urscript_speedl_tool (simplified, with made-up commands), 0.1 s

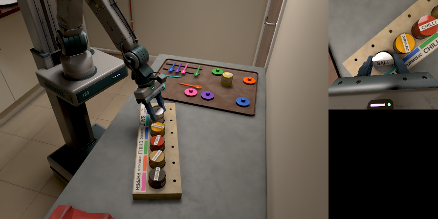R -28 607 724, 32 93 -21, -55 0 -84, 51. Base. Camera 679, 0 63 77, 100 1 0

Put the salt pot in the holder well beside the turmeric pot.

speedl(in_tool([-0.017, -0.001, 0.041, 0.00, 0.00, 0.00]), a=5)
rq_move(160)
set_base([0.000, 0.000, 0.00])
